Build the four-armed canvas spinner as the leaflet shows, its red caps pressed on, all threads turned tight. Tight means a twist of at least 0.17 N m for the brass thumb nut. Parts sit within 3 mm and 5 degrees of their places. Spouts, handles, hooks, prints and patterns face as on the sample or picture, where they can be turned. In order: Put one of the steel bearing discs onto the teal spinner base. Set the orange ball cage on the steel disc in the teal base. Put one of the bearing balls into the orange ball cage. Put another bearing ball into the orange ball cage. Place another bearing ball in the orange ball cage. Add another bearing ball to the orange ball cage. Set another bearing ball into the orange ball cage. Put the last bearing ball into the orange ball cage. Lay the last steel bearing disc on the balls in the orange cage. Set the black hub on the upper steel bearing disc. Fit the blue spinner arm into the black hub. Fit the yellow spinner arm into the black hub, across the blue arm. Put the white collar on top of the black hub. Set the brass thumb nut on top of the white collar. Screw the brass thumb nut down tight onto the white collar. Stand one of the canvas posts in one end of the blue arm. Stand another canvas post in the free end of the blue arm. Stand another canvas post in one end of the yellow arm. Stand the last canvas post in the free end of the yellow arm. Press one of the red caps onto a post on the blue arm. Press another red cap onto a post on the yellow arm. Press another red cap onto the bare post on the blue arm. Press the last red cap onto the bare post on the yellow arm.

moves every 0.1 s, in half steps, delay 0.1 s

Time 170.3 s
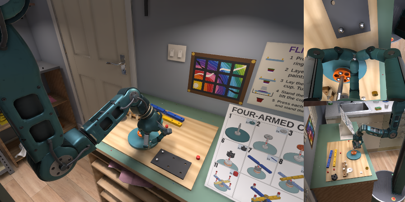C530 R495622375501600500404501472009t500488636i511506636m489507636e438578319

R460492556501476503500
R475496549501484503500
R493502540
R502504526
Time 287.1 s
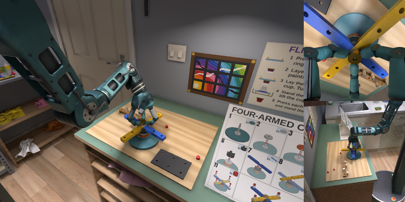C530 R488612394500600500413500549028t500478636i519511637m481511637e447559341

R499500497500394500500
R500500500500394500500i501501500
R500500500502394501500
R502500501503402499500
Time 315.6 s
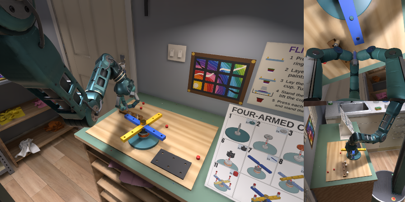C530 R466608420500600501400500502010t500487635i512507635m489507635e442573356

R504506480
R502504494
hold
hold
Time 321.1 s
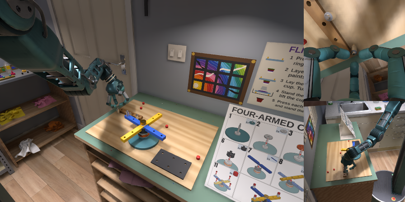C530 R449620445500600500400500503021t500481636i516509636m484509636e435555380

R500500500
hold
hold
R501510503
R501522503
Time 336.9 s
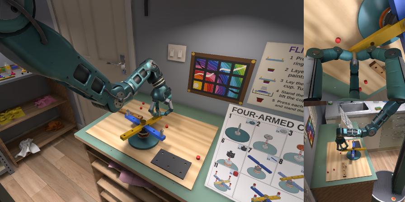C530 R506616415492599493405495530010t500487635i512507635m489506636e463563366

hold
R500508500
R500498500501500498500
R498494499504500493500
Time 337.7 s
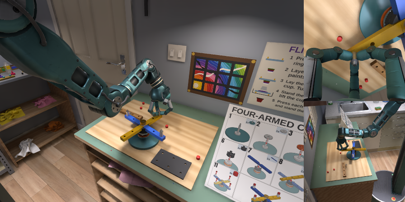C530 R506614415497600497405498530010t500487635i512507635m489506636e461566363

hold
R500500500
hold
Rt500514490i481489484m519489483
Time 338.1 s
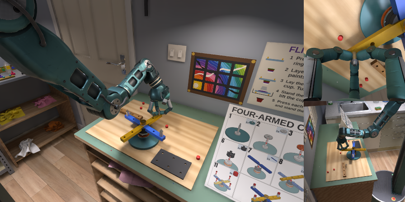C530 R506614415500600500405500530010t500487635i512507635m489506636e460567362

Rt500505497i493496495m507496495
Rt500499500i500500501m500500501
Rt500498500i501501500m499501500
Rt500498500i502501500m498501500
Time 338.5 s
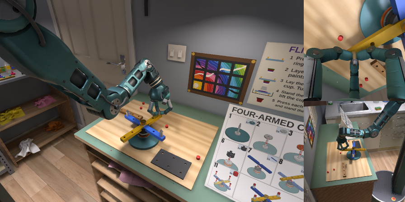C530 R506613414500600500405500530011t500486636i512507636m489507636e460567362

Rt500498499i502501499m498501499
Rt500497499i503502499m497502499
Rt500498500i502501500
Rt500498501
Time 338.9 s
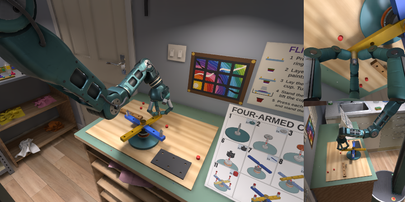C530 R506614414500600500405500530017t500483635i515508635m486508636e460567362

Rm498501501
Ri501500501
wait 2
R500488500
R500474500
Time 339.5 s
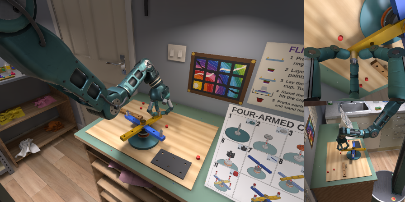C530 R506614414500600500405500530021t500481636i516509636m483510636e460567362

R499458502
R495450503
R482454509
R466468518500498500500
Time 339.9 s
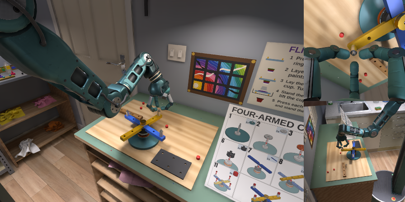C530 R506606415500600500405500530021t500481636i516509636m483510636e460566363

R446494530500496500500
R428516539500494500500
R418528542500490500500
R415534546500486500500
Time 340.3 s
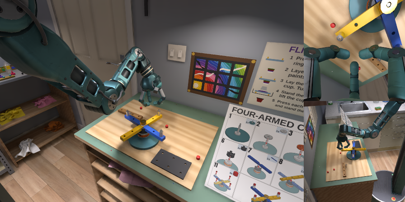C530 R495603420500600500404500527021t500481636i516509636m483510636e456565366

R416538544500482500500
R420540543500480500500
R431546536501480503500
R444550530501480503500
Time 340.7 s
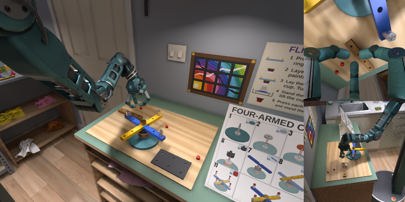C530 R477611429501600499401501515021t500481636i516509636m483510636e447565368

R464542520502486501500
R482530511500492500500
R492514504
hold
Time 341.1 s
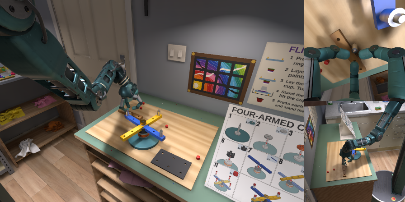C530 R468620434500600499400500504021t500481636i516509636m483510636e443565369

hold
R501500498
hold
hold
R502510501
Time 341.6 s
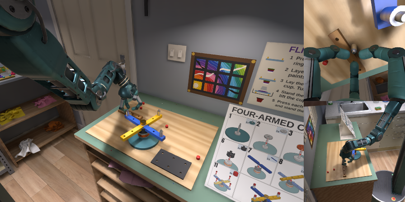C530 R468621434500600500400500504021t500481636i516509636m483510636e443565369

R501522503
R499534502
R499540502502500501500
R500534500
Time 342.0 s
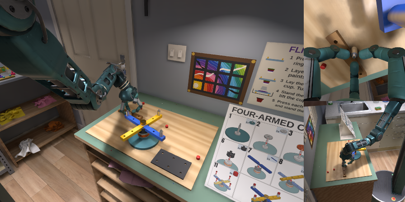C530 R468625434500600499400500504021t500481636i516509636m483510636e443564370

R501524498
R500512500
hold
hold
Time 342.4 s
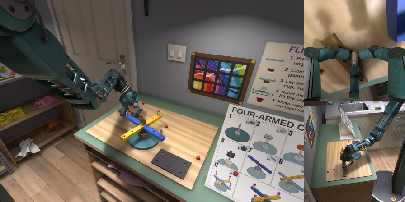C530 R468631434500600500400500504021t500481636i516509636m483510636e443564370

hold
Rt500505500i496498500m504498500
hold
Rt500505500i496498500m504497500
Rt500504500i496498500m504497500
Rt500499500i499500499m501499499
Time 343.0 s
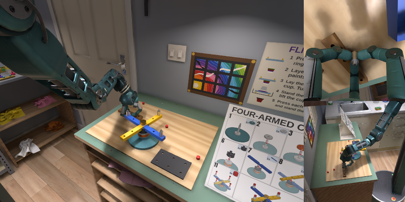C530 R468630434500600500400500504013t500486636i513508637m487508637e443564370

Rt500502498i495497496m505497496
Rt500506495i491495492m509495492
Rt500508494i489493491m511493491
Ri490494492
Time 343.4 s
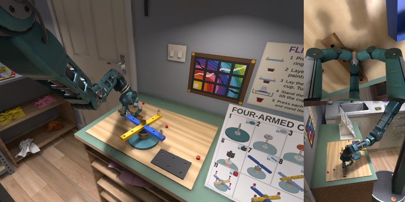C530 R468631434500600500400500504011t500487635i512507635m488507636e443564370

R500496500
R500488500t500506496
R500478500i490494493
R497468495
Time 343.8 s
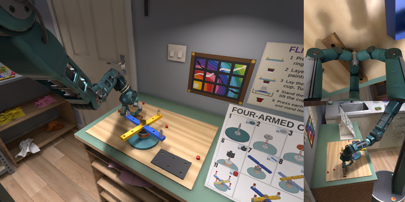C530 R468629434500600500400500504010t500487635i512507635m488507635e443564370

R494460487
R485452474500498500500
R477440456500496500500
R472434440498494499500
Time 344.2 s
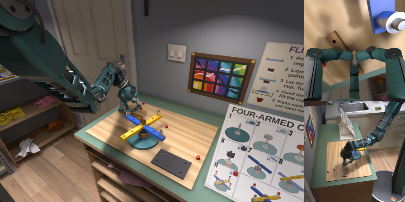C530 R466621432500600501400500503010t500487635i512507635m488507635e442567366

R471430429498494499500
R474444420500494500500
R478468408499494502500
R487488399497494501500
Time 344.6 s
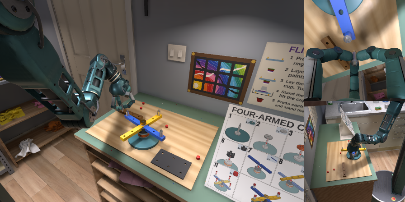C530 R461608419500600501400500500010t500487635i512507635m488507635e440574355

R499500394498494499500
R512506394498496499500
R524508396497496501500
R534508404
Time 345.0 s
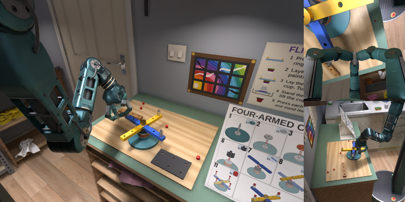C530 R460606398500600501400500495010t500487635i512507635m488507635e439580335

R539506414
R532506435
R522508461
R513506481
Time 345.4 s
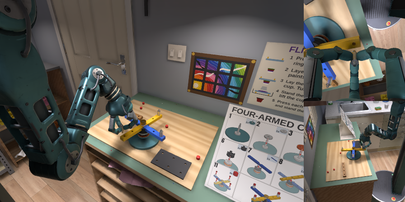C530 R467607378499600500400499494010t500487635i512507635m488507635e438582319

hold
hold
hold
R499506502t500511492i484490487m517490486
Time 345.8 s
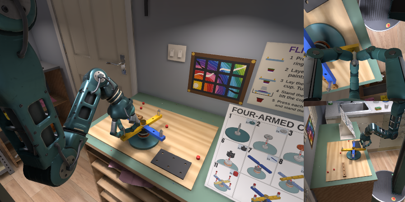C530 R470608374500600500400500494010t500487635i512507635m488507635e437582317

R499512504501500503500t500516487i478487479m523487478
R499516504t500517487i477486478m523487477
R500516500503500499500
R499514497506500494500t500517486
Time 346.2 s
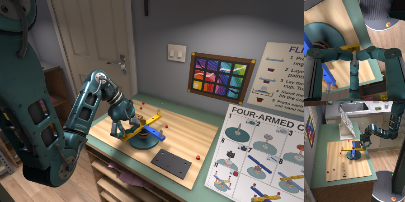C530 R469610375499600500400499494010t500488635i512507635m488507635e437582316

R499512497509500492500i477486477
R498516499506500494500
R500522500503500497500
R500528500
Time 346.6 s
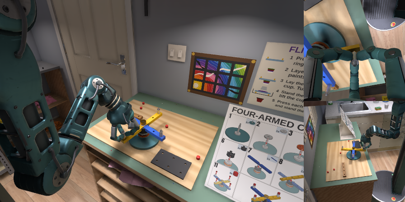C530 R469613375503600505400503494010t500488635i512507635m488507635e436581311

R502526501
R500520500500500500500
R500518500
R500510500
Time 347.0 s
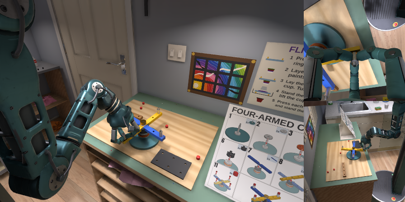C530 R469616375504600507400505494010t500487634i512507635m488507635e436581309

R500502500497500503500
R499496502494500504500
R501492503492500504500
R501490503492500504500
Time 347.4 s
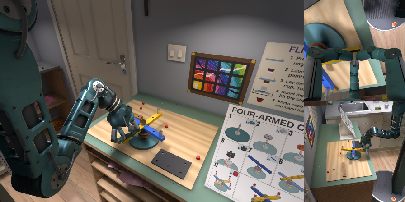C530 R469615375503600505400503494010t500488635i512507635m488507635e436581311

R500492500494500504500
R500494500497500503500
hold
hold
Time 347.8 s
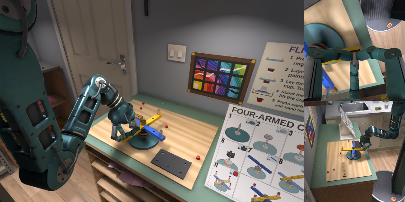C530 R469614375500600501400500494010t500488635i512507635m488507635e437582314

hold
Rt500509494i487492490m513492490
Rt500500499i499500500m501500500
Rt500499500i501500500m499500500
Rt500498500i501501500m499501500
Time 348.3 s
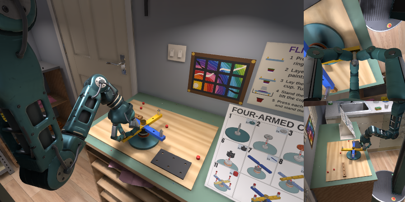C530 R469614375500600500400500494010t500487635i512507635m488507636e437581314

Rt500498500i502501500m498501500
Rt500497500i502501500m498501500
Ri503501500m497501500
Rt500498500
Rt500498500
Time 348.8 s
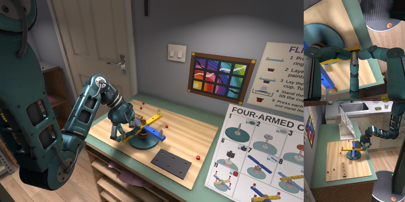C530 R469613375500600500400500494018t500483635i515509636m485509636e437581314

Rt500498501
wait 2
R500488500
R502474501
R501464504
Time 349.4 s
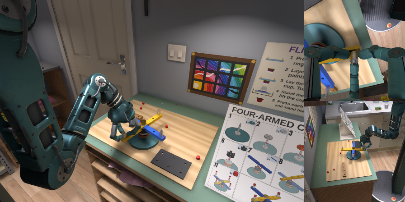C530 R469613375500600500400500494021t500481636i516509636m484509636e437581315

R503462511498496499500
R504468531498490499500
R508480553500484500500
R512492578500476500500
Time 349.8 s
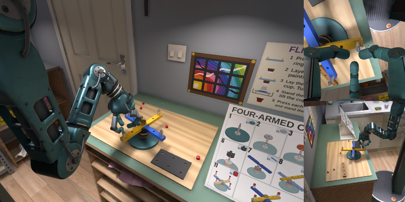C530 R470605379500600500401500489021t500481636i516509636m484509636e439582321

R515498594500470500500
R516500602500466500500
R518500605502466501500
R518506605502466501500
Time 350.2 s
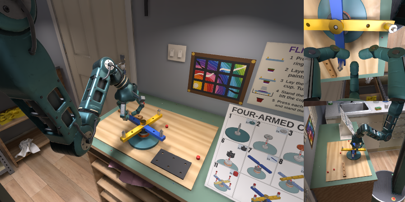C530 R472604397500600499405500470021t500481636i516509636m484509636e442580336

R516514602502468501500
R515522600502468501500
R517528601503468499500
R517532601503468499500
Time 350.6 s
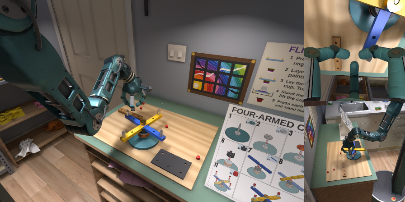C530 R476608422500600499417499445021t500481636i516509636m484509636e446575351

R515534600502468501500
R516534598502468501500
R516534596503468499500
R515536589503472499500
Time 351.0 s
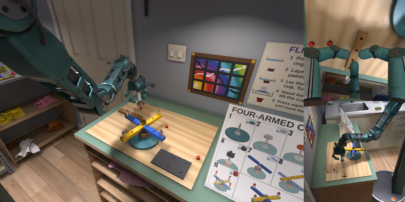C530 R479615443500600499432499427021t500481636i516509636m484509636e450566366

R512538578504476501500
R508532558504482501500
R506524538503488499500
R504514518503494499500
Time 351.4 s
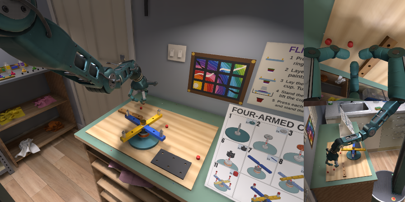C530 R481622458500600499445499417021t500481636i516509636m484509636e454554380

hold
hold
hold
R500504500
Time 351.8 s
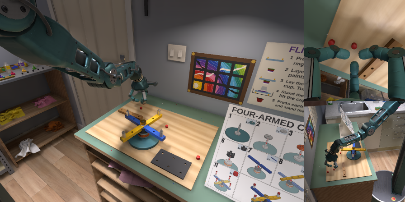C530 R481623460500600500446500416021t500481636i516509636m484509636e455550383

R500512500e499510502
R500520500e500520500
R500522500e500524500
hold
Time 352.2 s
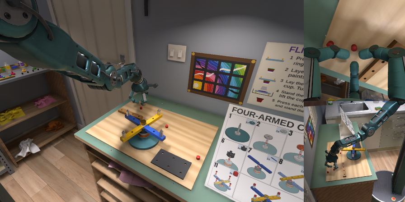C530 R481626460500600500446500416021t500481636i516509636m484509636e455552383

hold
hold
hold
hold
R500508500
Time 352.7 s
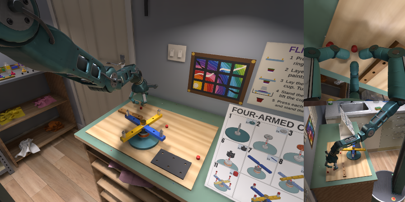C530 R481626460500600500446500416021t500481636i516509636m484509636e455554383

R498516499500498500500
R499524497
R500528500
R502524501
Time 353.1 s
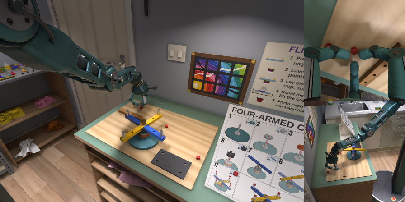C530 R481630460500600500447500415021t500481636i516509636m484509636e455553384

R500516500
hold
hold
R500500500
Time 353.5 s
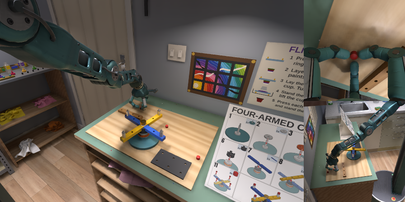C530 R481633460500600500447500415021t500481636i516509636m484509636e456549386

hold
hold
Rt500503500i498499500m502499500
Rt500505500i496498500m504498500
Rt500505500
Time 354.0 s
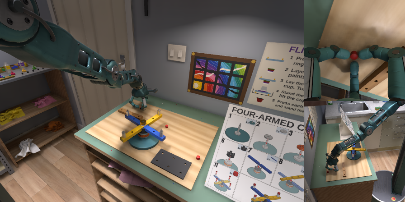C530 R481633460500600500447500415020t500482636i516509636m484509636e456549386

Rt500504500i496498500m504498500
Rt500504500i496498500m504498500
Rt500504500i496498500m504498500
Rt500501499i498499498m503499498
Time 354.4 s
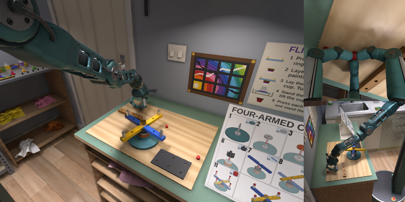C530 R481633460500600500447500415010t500487636i512507636m488507636e456549386

Rt500505495i491495492m509495492
Rt500510492i485491487m515492487
Rt500511491i483490485m517491485
hold
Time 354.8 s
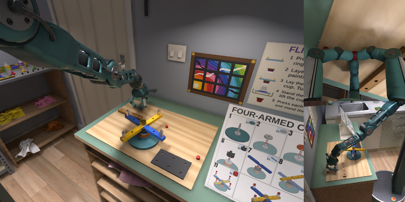C530 R481633460500600500447500415010t500488636i512507636m488507636e456549386

R500498500
R500496500m517491486
R501488498500502500500
R499478491499504502500
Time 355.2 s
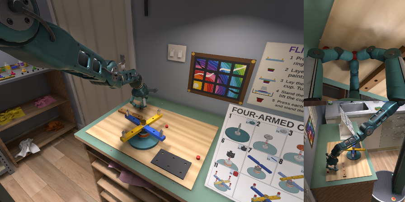C530 R481633460500600500447500415010t500488636i512507636m488507636e456549386

R492470474499508502500
R489468458500514500500
R483460444500520500500
R479450432500524500500
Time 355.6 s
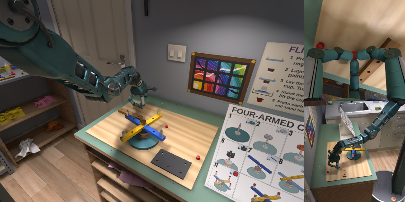C530 R479626453500600500440500420010t500488636i512507636m488507636e453561377

R475444422498528499500
R473440415498530499500
R474438413498532499500
R474438413497532501500
